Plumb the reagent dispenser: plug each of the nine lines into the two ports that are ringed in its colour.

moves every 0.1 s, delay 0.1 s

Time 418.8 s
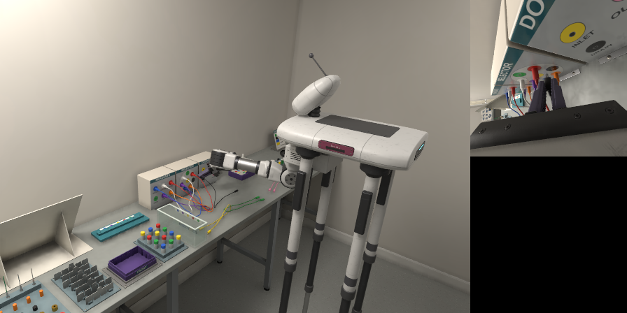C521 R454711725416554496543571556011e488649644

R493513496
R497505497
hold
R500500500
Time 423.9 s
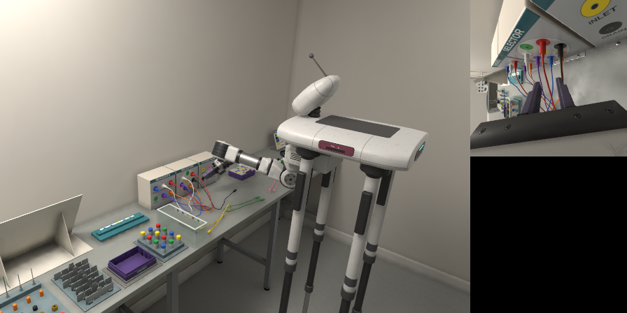C521 R466703717434563459516565574029e495634658

R515484505506445487500e527496542
R516485506508446487500e522502533
R516487506511447489500e511510519
R517490506512448491500e502512506
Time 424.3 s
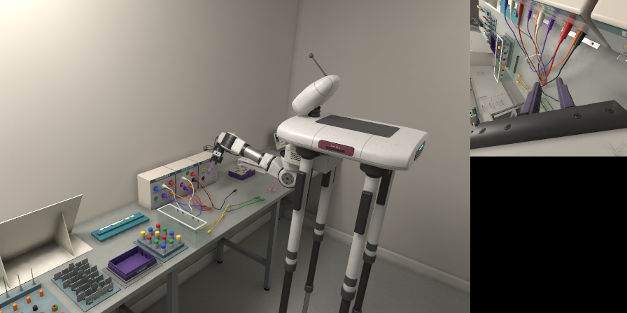C521 R471697720483576437472558577029e503635672

R518493506512449495500e493508494
R520496508511449499500e487500483
R521499508508450504500
R522500508506450506500
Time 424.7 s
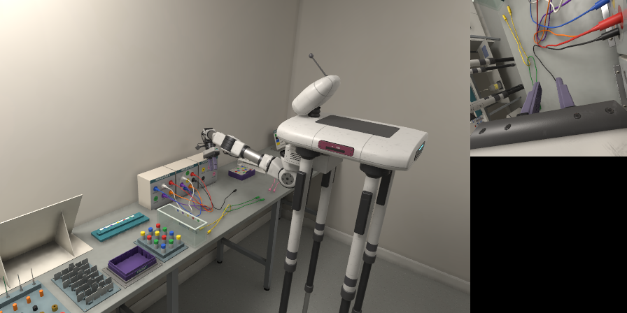C521 R479695723528585456427549548029e499636666

R523501508504451508500
R523501508502451508500
R523500509501451508500
R523500509500450508500
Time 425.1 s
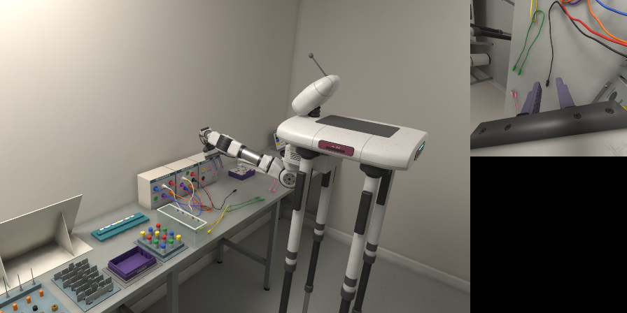C521 R488695727540590484408539490029e494629651

R522501508498450508500e493484467
R522504507496451507500e492495471
R519508507495451505500e492502476
R517512507494451504500e495502483
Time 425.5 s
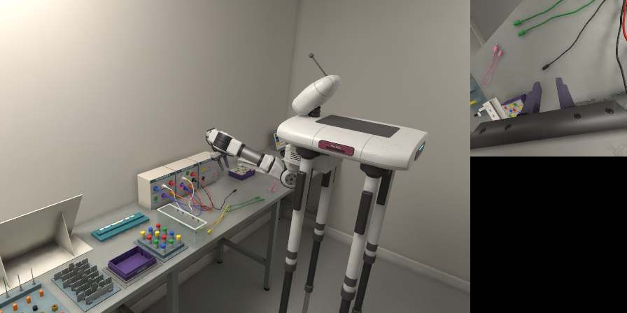C521 R497695731534594507434529430029e492625639

R514516506493451502500e498500490
R513519505492451500500e498502495
R512520504492451498500e500499499
R512520504492452496500e499503500
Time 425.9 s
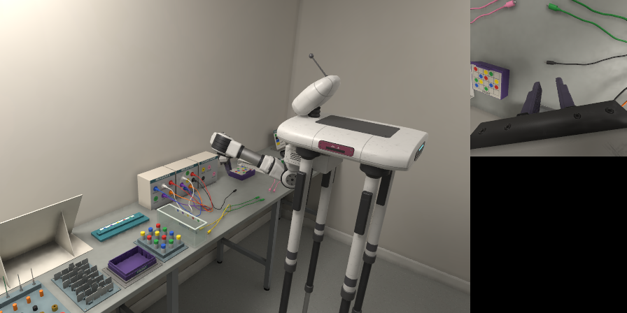C521 R502702734524595517495519402029e491625637

R512520504493452494500e500501501
R512520505494452493500e498505500
R511519505496453492500e500500501
R510518504497457492500e503494503
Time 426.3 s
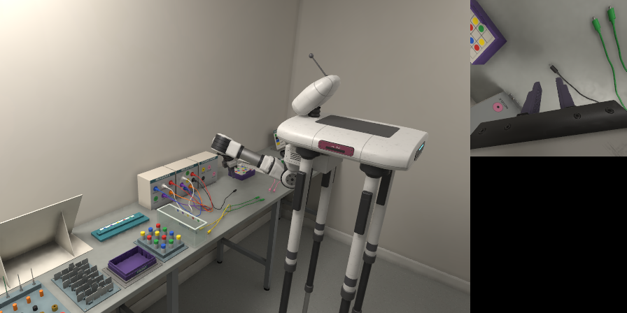C521 R507711736519595524560508420029e491626637

R508513502499467494500e505489504
R506508502500478496500
R502504501500488498500
hold
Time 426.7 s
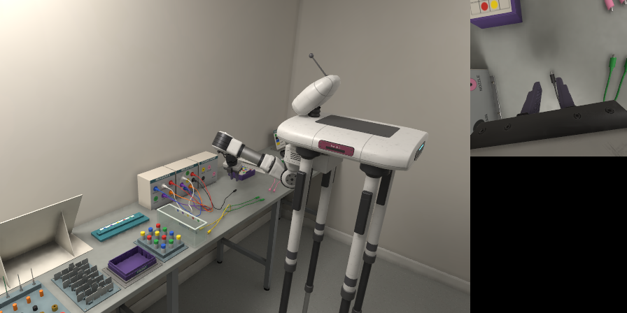C521 R510716737516594531588501453029e492623639

hold
R500500499
R500502499
R501509500505501497500
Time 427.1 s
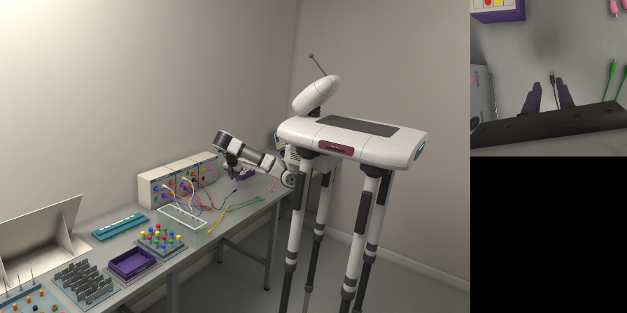C521 R510716737516594532588501453029e492622639

R502519500511503493500
R502530499517504489500
R503536499519504487500
R503533499515503489500
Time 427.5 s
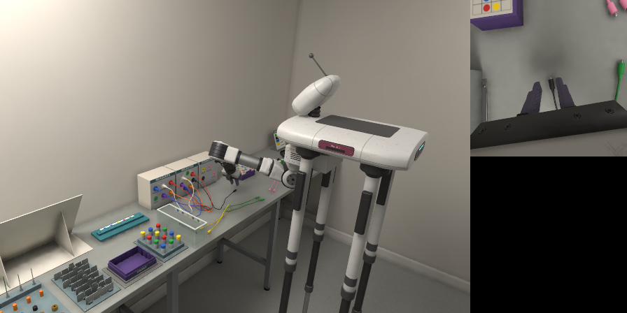C521 R511727737528583549586501449029e486640628

R502525500509502494500
R501516500504501498500
R500510500501500499471
R500505500
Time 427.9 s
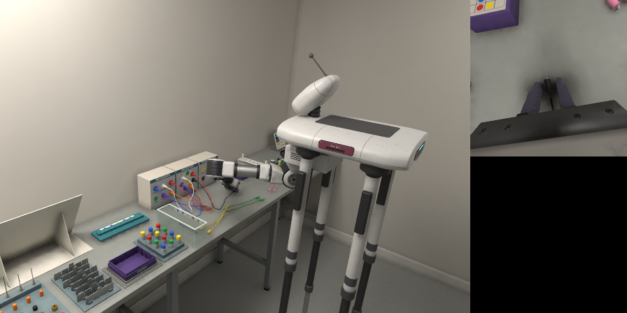C521 R511734737533576555585501448028e485653623

hold
R501503499
hold
hold
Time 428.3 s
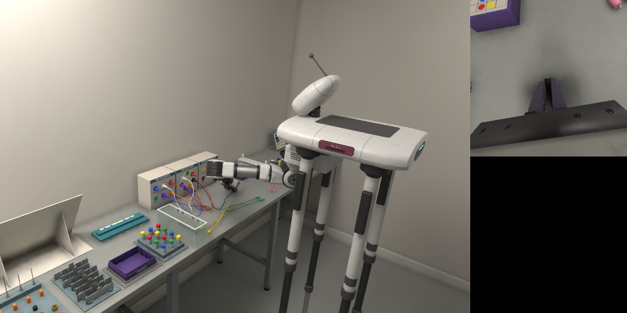C521 R510734737533576556586501448012e485653623

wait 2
R502497499
R502489499499501500500
R499478500498504501500
R497472500497510502500e500496500
R494475501495522505500
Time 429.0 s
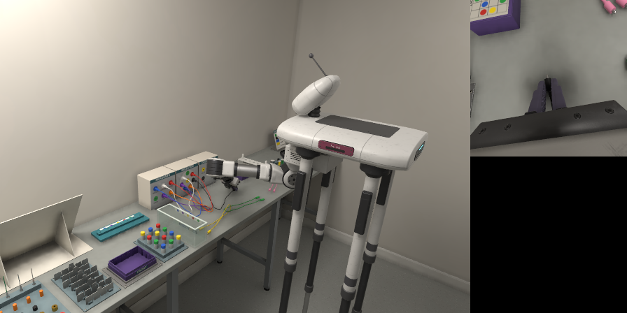C521 R510727737535578551582501443012e485650623

R492482501492532508500
R490488501492540511500
R489490501493544513500
R488492500495546515500
